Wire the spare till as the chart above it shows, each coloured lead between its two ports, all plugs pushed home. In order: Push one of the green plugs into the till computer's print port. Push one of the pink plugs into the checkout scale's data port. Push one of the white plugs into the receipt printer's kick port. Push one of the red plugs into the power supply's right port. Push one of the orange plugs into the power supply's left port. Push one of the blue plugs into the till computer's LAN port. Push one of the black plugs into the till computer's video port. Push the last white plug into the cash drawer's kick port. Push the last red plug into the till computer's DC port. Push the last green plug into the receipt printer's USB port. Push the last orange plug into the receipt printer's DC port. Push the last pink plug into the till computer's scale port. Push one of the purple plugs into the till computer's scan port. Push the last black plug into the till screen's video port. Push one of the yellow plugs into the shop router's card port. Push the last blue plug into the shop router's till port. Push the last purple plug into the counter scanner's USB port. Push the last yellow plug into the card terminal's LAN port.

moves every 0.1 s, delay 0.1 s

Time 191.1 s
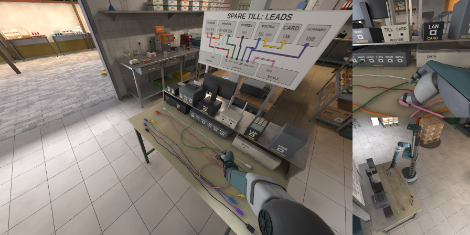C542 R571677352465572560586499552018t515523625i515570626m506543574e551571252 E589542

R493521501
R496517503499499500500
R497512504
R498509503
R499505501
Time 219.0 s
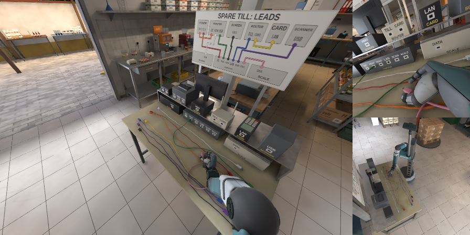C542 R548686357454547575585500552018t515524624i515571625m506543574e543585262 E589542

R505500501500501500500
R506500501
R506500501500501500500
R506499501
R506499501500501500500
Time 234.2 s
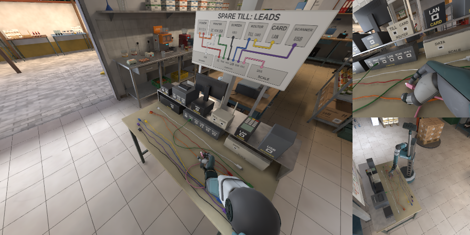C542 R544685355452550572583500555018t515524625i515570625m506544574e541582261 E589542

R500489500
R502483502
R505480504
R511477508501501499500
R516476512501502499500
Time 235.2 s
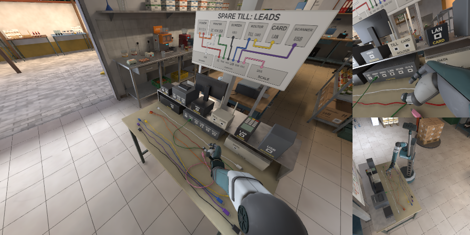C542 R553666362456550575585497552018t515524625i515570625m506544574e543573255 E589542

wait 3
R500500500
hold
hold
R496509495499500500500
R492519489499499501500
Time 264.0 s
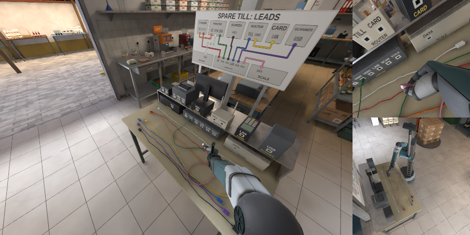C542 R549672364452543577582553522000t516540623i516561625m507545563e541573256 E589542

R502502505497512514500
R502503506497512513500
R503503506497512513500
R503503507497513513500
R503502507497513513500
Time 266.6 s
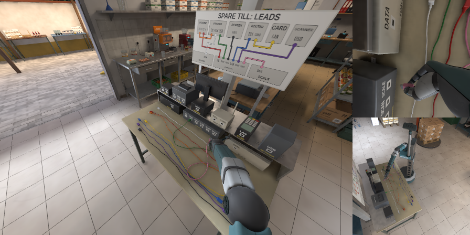C542 R567679383498528596520594473000t516540623i516561625m507545563e544594265 E589542

R525501474506508502500
R531501468507509502500
R535502464507510502500
R535502465507510502500
R531502469507509502500
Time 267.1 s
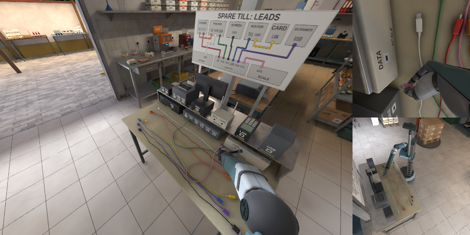C542 R582679368513517598513597482000t516540623i516561625m507545563e550584260 E589542

R525502476505508502500
R520501481504506501500
R515501486503504500500
R511501489502503500500
R506500494
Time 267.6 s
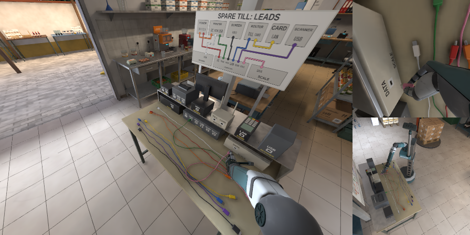C542 R593680357523509597510599488000t516540623i516561625m507545563e555580257 E589542

R502499498501501500500
hold
hold
hold
R506499504
R511499509500501500500
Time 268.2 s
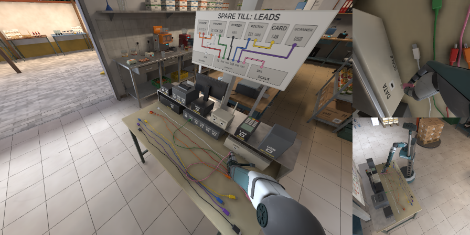C542 R594680356525508597509599490000t516540623i516561625m507545563e556579256 E589542

R512500510
R510500508500501500500
R507499506
R505499505
R504500504
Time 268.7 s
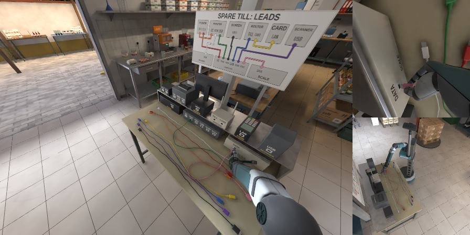C542 R599679360526508596509599489000t516540623i516561625m507545563e558583257 E589542

R503500503500501500500
R503500502
R503499503
R503499503
R503499503
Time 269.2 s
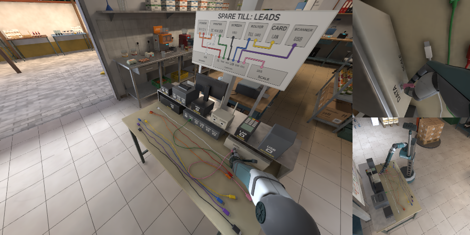C542 R601680362527508596509599489000t515540623i516561625m507545563e558584258 E589542

hold
R503499503
hold
hold
hold
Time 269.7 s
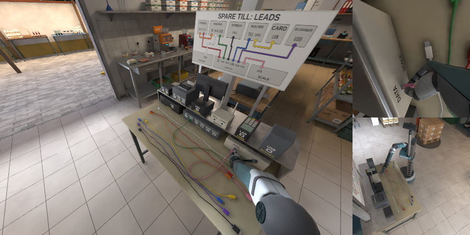C542 R601680362527508596509599489000t515540623i515561625m507545563e559584258 E589542

R501498501
hold
R501497501
R502497501
R502497503
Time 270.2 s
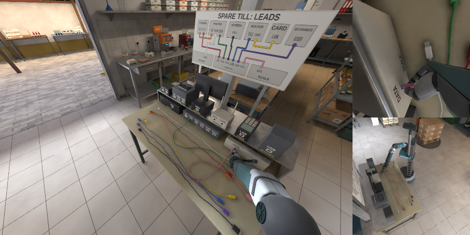C542 R601679361527508596509599489000t515540623i515561625m507545563e558584258 E589542

hold
R502498504
R503499504
hold
hold
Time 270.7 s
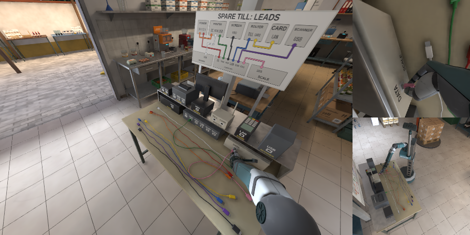C542 R601679362527508596509599489000t515540623i515561625m507545563e559584258 E589542

R502499503
hold
hold
R502498503499500500500
R502497502498500500500
R502496503497500501500
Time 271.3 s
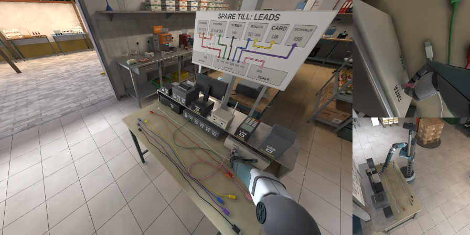C542 R601679362527510596509599488000t515540623i515561625m507545563e559584258 E589542

R503496503496500501500
R503496503495499501500
R504497504495499500500
R504498504495499500500
R504498504496499500500
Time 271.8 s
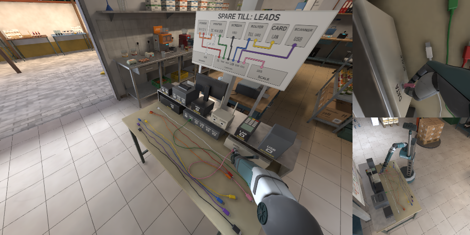C542 R602678362525518595507598479000t515541623i515561625m507545563e559583257 E589542

hold
R503499503
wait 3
R504499504
R506499506
R507499507
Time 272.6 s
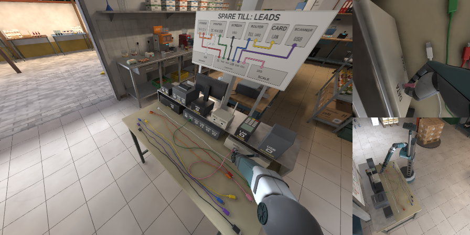C542 R602678362524521595507597476000t515541623i515561625m507545563e559583257 E589542

R506499506
R505499504
R506500505
R506499506501501500500
R506498506
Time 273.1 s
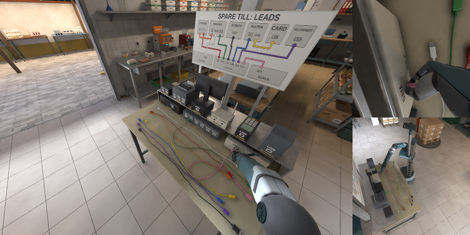C542 R604678364525521595508597476000t514541623i515561625m507545563e560585258 E589542

hold
R506500506
hold
hold
R504500503
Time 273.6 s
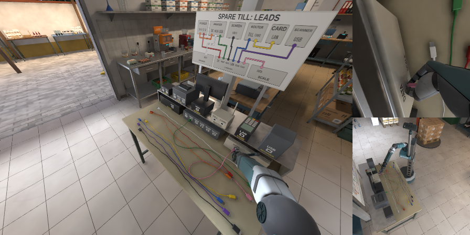C542 R604678364525521594507597477000t513542622i515562625m507545563e560585258 E589542

R502500501
R500500499
R499500498
R499500499500500500500
hold
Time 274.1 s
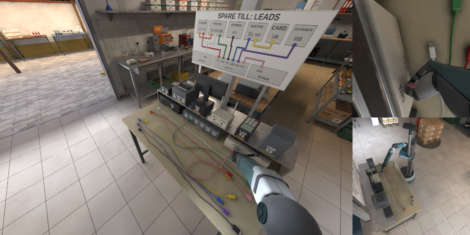C542 R603678363525520595507597477000t514541623i516561625m507545563e559584257 E589542

hold
Rt501507498i501491498
R499499500t500502499i500497499
Rt500499500i500501500
R500500500t500497500i500503500
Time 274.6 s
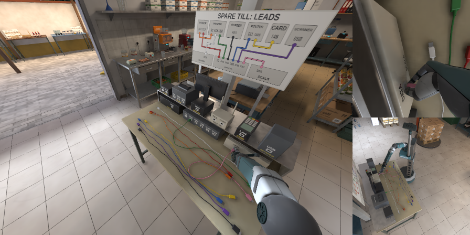C542 R602678363525521595507597477000t514540623i515562626m507545563e559584257 E589542

Rt500496500i500504500
hold
hold
Rt500497501i500499500m500500502
Rt501496501i500498500m500499505
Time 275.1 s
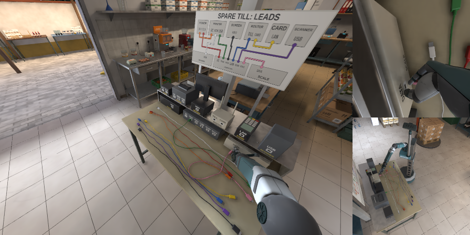C542 R603678363525521595507597477005t514536623i515566626m507545563e559584257 E589542

R500502500t501495501m500497505
R501503500m500497505
R501502500t501497501m500498504
Rt501497501m499500502
Rm499501502
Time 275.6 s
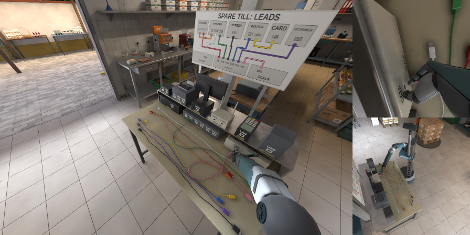C542 R603679363525521595507597477007t514531624i515565626m507542570e559584258 E589542

hold
R500500500t502498500
R498500498m500501502
R494500495499500501500t502498500
R491500491498500501500
R490500490498499501500t499500500m500501501
